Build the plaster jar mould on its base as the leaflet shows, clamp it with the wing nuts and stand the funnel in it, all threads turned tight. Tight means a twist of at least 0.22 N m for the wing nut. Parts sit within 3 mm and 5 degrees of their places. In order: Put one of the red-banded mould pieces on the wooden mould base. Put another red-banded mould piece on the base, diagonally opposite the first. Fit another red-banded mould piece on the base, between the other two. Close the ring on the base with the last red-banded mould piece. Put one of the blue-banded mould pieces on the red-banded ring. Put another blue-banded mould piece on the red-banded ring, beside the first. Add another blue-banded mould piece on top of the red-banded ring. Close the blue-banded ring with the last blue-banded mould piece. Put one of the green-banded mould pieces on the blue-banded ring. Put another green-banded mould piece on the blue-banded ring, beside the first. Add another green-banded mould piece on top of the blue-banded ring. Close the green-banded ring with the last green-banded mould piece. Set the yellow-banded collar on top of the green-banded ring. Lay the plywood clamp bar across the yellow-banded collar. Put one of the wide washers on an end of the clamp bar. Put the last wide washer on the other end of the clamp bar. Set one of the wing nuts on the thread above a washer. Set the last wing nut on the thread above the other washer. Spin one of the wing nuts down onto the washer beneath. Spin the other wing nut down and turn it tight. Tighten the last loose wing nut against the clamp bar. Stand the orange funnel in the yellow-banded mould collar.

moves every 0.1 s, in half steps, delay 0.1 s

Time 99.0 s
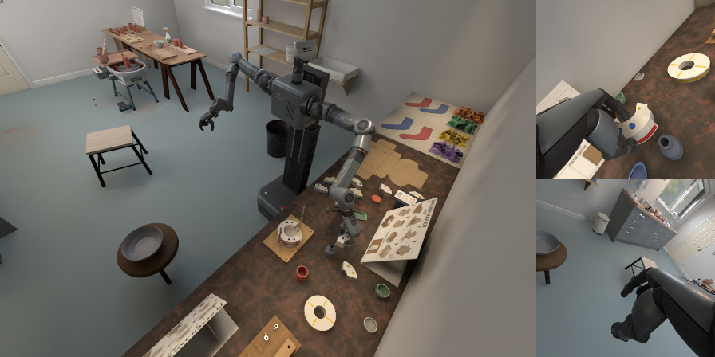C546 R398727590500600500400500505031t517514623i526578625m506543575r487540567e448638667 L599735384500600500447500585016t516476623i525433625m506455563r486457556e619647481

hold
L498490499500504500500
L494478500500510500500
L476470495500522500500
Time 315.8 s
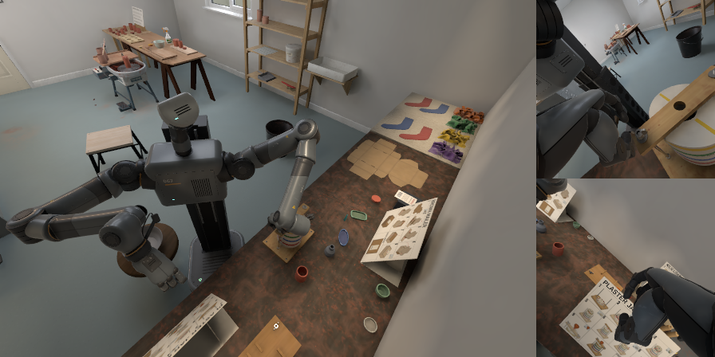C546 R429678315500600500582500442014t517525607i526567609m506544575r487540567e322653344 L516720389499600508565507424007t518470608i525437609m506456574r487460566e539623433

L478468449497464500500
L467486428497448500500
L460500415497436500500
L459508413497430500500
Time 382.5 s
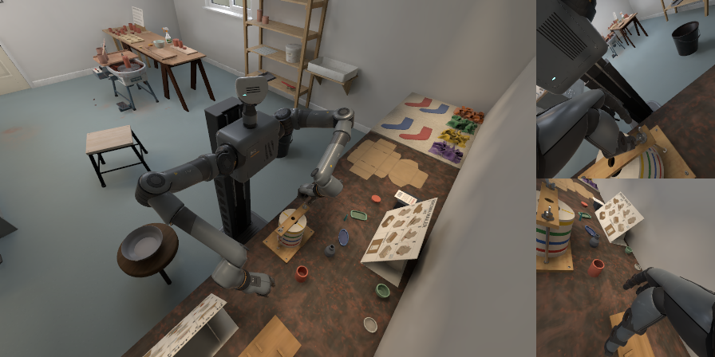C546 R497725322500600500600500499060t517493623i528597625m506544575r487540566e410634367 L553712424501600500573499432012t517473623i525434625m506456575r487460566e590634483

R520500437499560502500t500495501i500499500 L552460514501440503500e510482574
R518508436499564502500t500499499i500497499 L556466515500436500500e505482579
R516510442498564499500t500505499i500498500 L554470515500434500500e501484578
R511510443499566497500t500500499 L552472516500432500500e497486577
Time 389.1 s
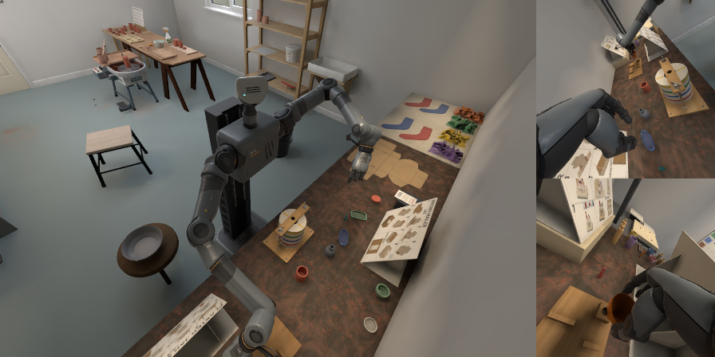C546 R480746270501600499421500439032t516512623i526578625m506545563r486542557e444675353 L605688439500600500534500594012t517473623i525434625m506456575r487460566e581625540

R565456581504436495500
R570462585504430495500e440448511
R569468582504428495500e453448510
R562472576506426495500
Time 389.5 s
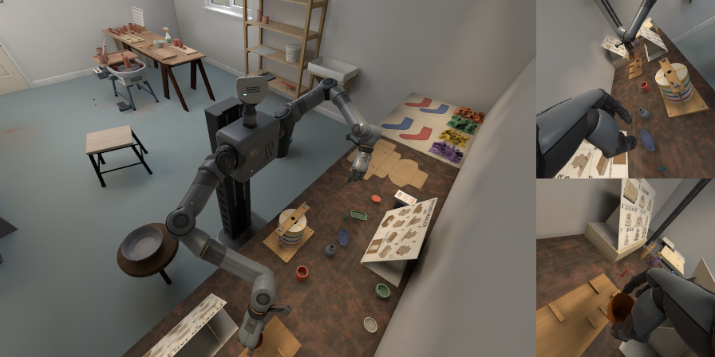C546 R495736287504600501459503409032t516512623i526578625m506545563r486542557e428665354 L605688439500600500534500594012t517473623i525434625m506456575r487460566e581625540

R559474573506426495500
R556474570506428495500
R553474571506426495500
R551474570506426495500
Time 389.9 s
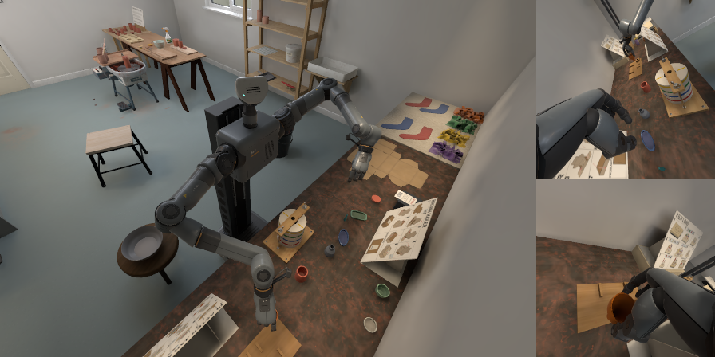C546 R508731304504600507513507401032t516512623i526578625m506545563r486542557e421657357 L605688439500600500534500594012t517473623i525434625m506456575r487460566e581625540

R548476569507426498500
R545476571507426498500
R543474572507428498500
R541474571506428500500
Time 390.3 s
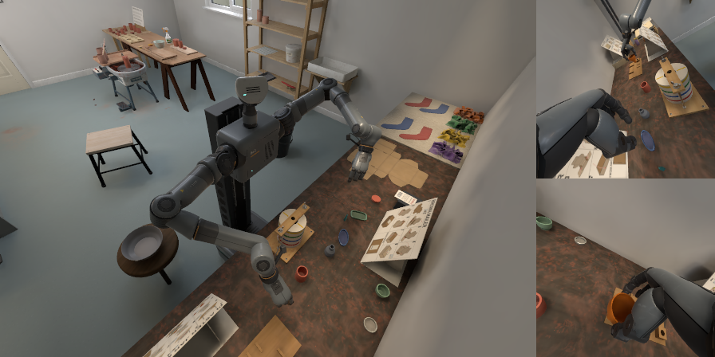C546 R517725320499599513563511423032t516512623i526578625m506545563r486542557e418651358 L605688439500600500534500594012t517473623i525434625m506456575r487460566e581625540

R542474574506426500500
R539474577506426500500
R536474578508426502500e525504487
R536472580507426504500e537510482
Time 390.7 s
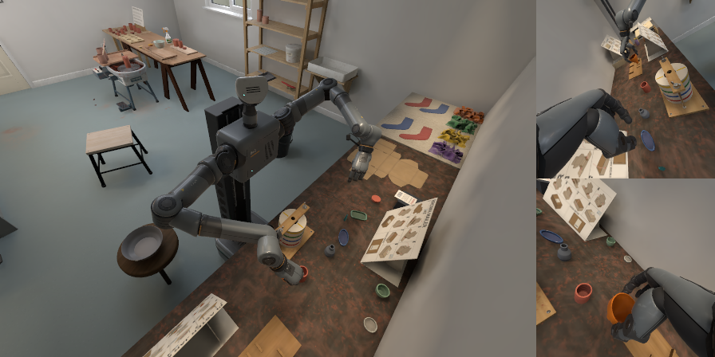C546 R525720336490599514594514468032t516512623i526578625m506545563r486542557e420650357 L605688439500600500534500594012t517473623i525434625m506456575r487460566e581625540

R535472584505426504500
R531472589505426504500
R530472593505426504500
R526470598503426505500
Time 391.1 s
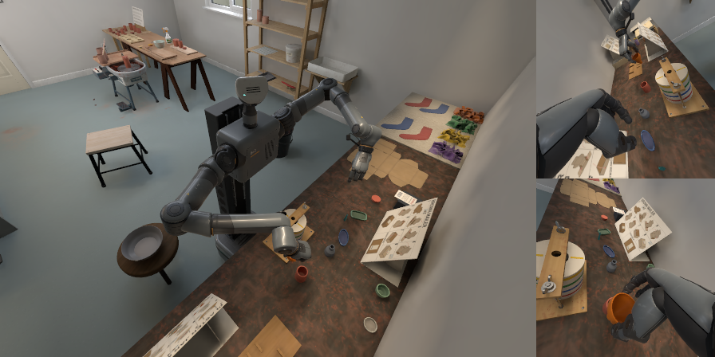C546 R531715352481598509597517516032t516512623i526578625m506545563r486542557e429653354 L605688439500600500534500594012t517473623i525434625m506456575r487460566e581625540

R524468604503426505500
R522468612503428505500e576518486
R520470617500432506500e589512490
R518472610498442506500
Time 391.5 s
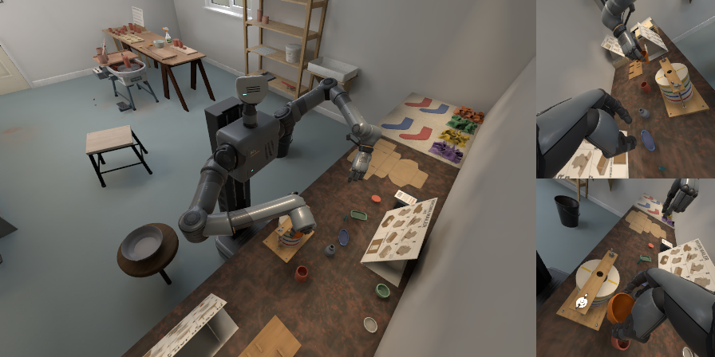C546 R536707378475597496569521569032t516512623i526578625m506545563r486542557e443658350 L605688439500600500534500594012t517473623i525434625m506456575r487460566e581625540

R514478597501454504500
R511484585501470503500
R510492581502486501500
R510504570500496500500
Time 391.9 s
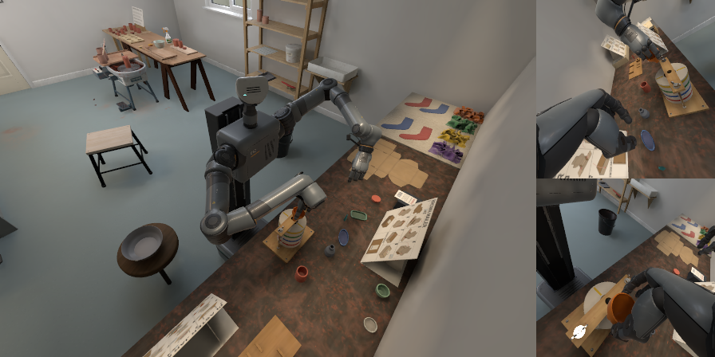C546 R539703397474596488546523586032t516512623i526578625m506545563r486542557e460661350 L605688439500600500534500594012t517473623i525434625m506456575r487460566e581626540

R508518555
R506528535
R502532515
R500524500
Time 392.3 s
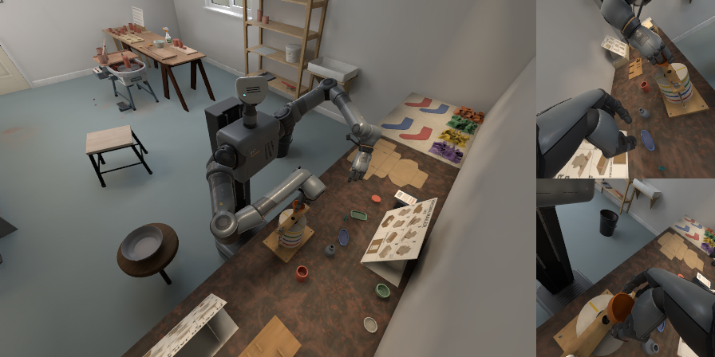C546 R541707409474596488544523587032t516512623i526578625m506545563r486542557e467663351 L605688439500600500534500594012t517473623i525434625m506456575r487460566e581626540

R499510497
hold
hold
hold
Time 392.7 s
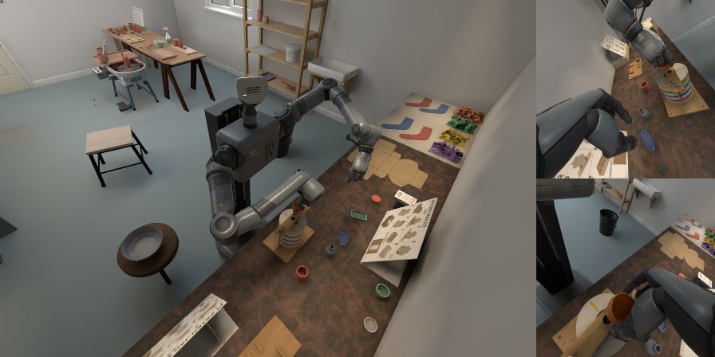C546 R541710409475596488544523587032t516512623i526578625m506545563r486542557e467665351 L605688439500600500534500594012t517473623i525434625m506456575r487460566e581626540

R497508497501500498500
R494516494501500496500
R490520493501500496500
R490520493501500496500
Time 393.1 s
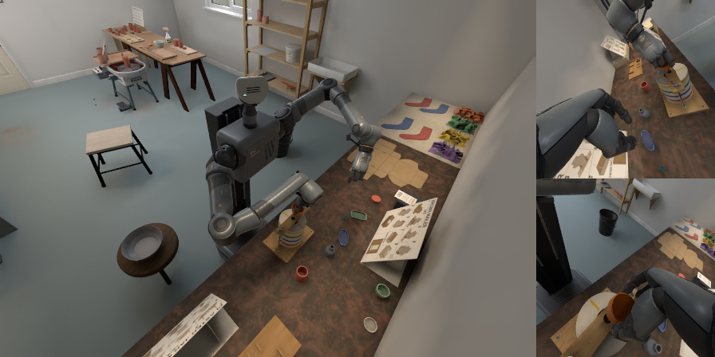C546 R540712408476596488545521587032t516512623i526578625m506545563r486542557e465666351 L605688439500600500534500594012t517473623i525434625m506456575r487460566e581626540

R495516496
R500514500
R504512501
R504508501
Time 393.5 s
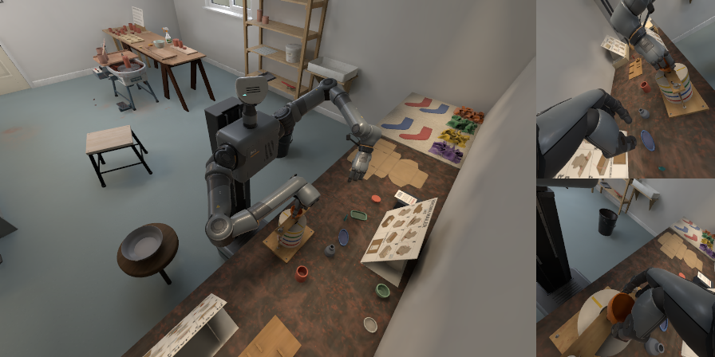C546 R539715408478597489545520587032t516512623i526578625m506545563r486542557e462667351 L605688439500600500534500594012t517473623i525434625m506456575r487460566e581626540

R503506503501500498500
R501504503504500495500
R498502499505500491500
R493502496507500485500e465498498
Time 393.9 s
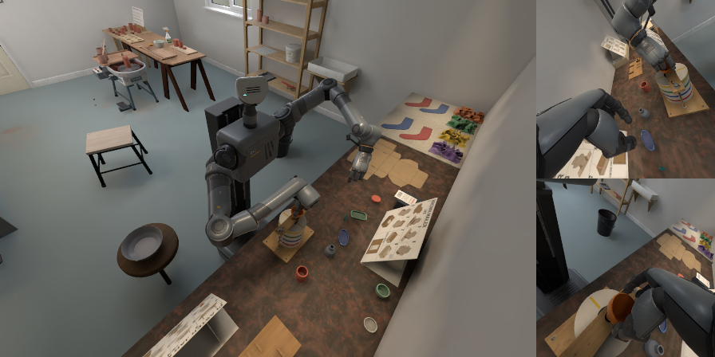C546 R540717408480598490545518587033t516512623i526578625m506545563r486542557e462668351 L605688439500600500534500594012t517473623i525434625m506456575r487460566e581626540

R489502495508500481500e451494495
R485502495510500482500
R490502497505500489500
hold
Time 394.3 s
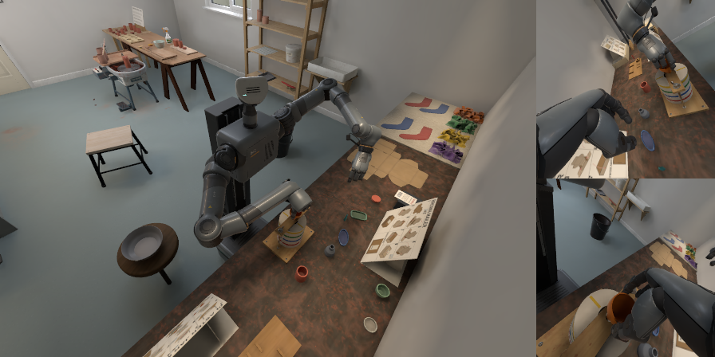C546 R538717407492600496547507588033t516512623i526578625m506545563r486542557e453668350 L605688439500600500534500594012t517473623i525434625m506456575r487460566e581626540

hold
R498506499503500497500
R495512496504500493500
R495516496505500491500
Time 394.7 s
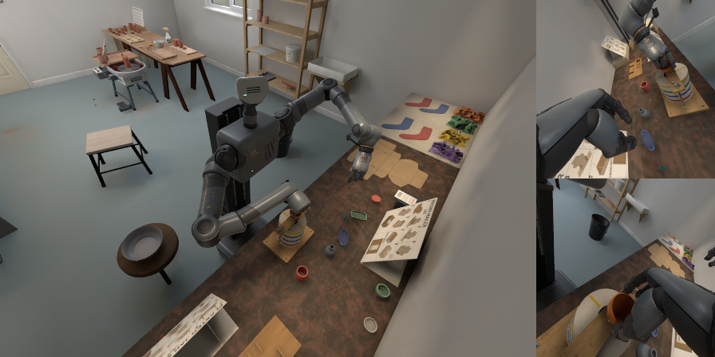C546 R538718407495600497547505588033t516512623i526578625m506545563r486542557e451668351 L605688439500600500534500594012t517473623i525434625m506456575r487460566e581626540

R494514498504500493500
R498508499502500494500
hold
hold
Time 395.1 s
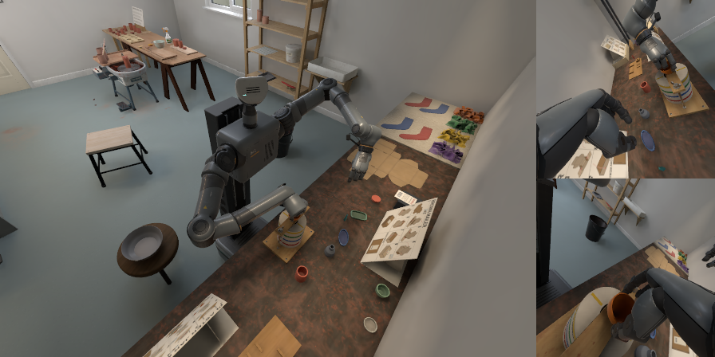C546 R537721407500600499547501588033t517512623i526578625m506545563r486542557e447669351 L605688439500600500534500594012t517473623i525434625m506456575r487460566e581626540

hold
hold
hold
R498500499
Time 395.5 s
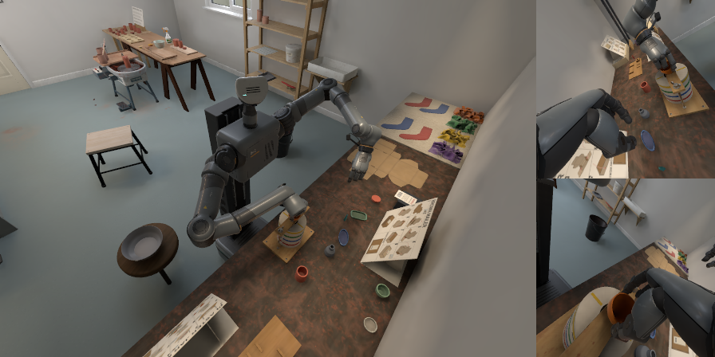C546 R537721407500600499547501588033t517512623i526578625m506545563r486542557e446669351 L605688439500600500534500594012t517473623i525434625m506456575r487460566e581626540

R496500499
hold
R497498501
hold
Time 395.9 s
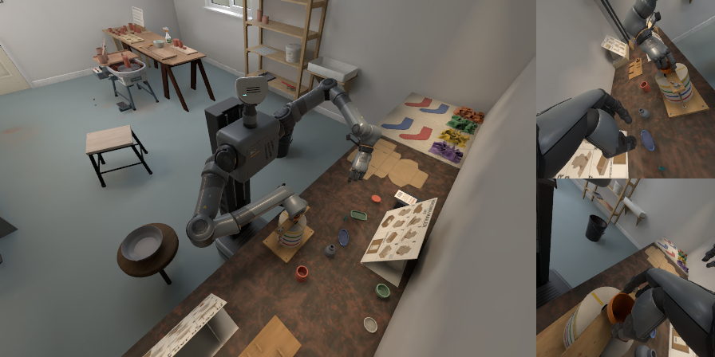C546 R537721407500600499547501588033t517512623i526578625m506545563r486542557e446669351 L605688439500600500534500594012t517473623i525434625m506456575r487460566e581626540

R500500500
Rt503515498i499485497
Rt501505500i500495500
Rt500499500i500501500
Rt500499500i500501500
Rt500499500i500502500
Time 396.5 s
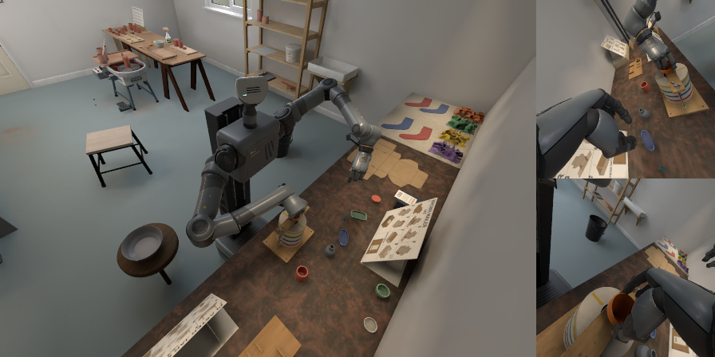C546 R537720407500600499547501588035t516510623i526579625m506545563r486542557e446669351 L605688439500600500534500594012t517473623i525434625m506456575r487460566e581626540

Rt500498500i500502500
Rt500495500i500506500m500500502r500499502
Rt500492500i501509500m500499506r500499505
Rm500500506r500498506
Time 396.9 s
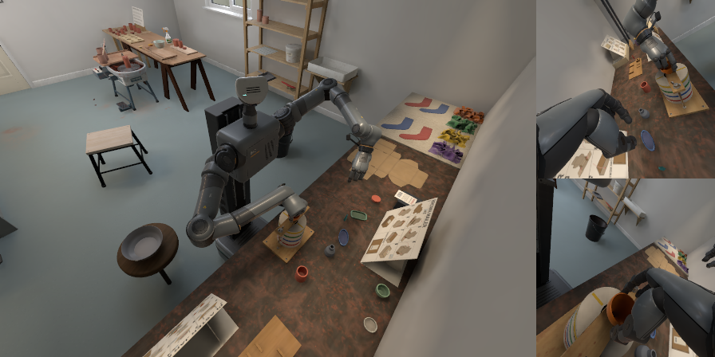C546 R537720407500600499547501588041t516507624i527584625m506545564r487542558e446669351 L605688439500600500534500594012t517473623i525434625m506456575r487460566e581626540

Rt500497500m500500506r500499506
R500498500m500500505r500499505
R500486500m500499505
R500470500r500500502
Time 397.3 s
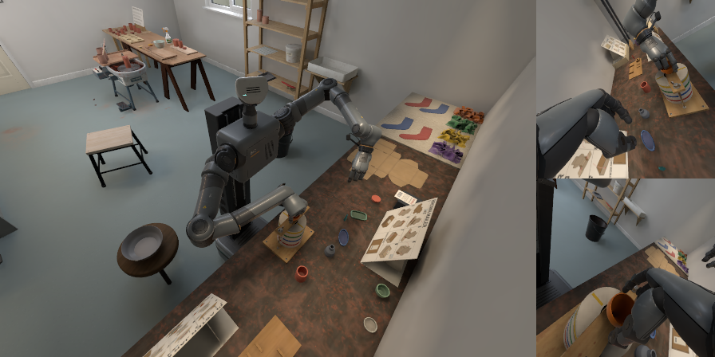C546 R537720407500600499547501588048t516502623i527590625m506544571r487540565e446669351 L605688439500600500534500594012t517473623i525434625m506456575r487460566e581626540

R500456500
R499446497500504500500
R496442478500510500500
R496446451502516501500
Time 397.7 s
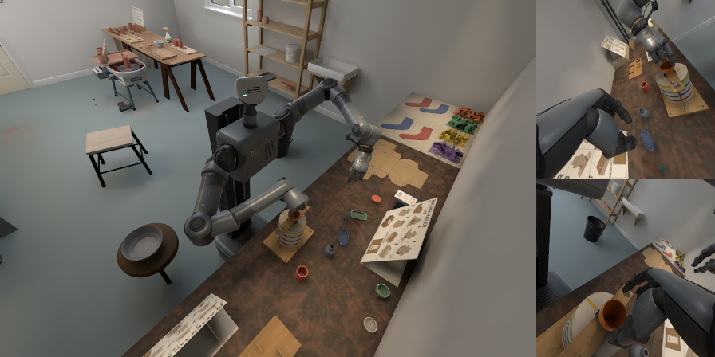C546 R537710406500600499549501587048t516502624i527590625m506543575r487540567e446665350 L605688439500600500534500594012t517473623i525434625m506456575r487460566e581626540

R495462415502526501500
R493480387500536500500
R492488372500544500500
R493488368500546500500e449460516
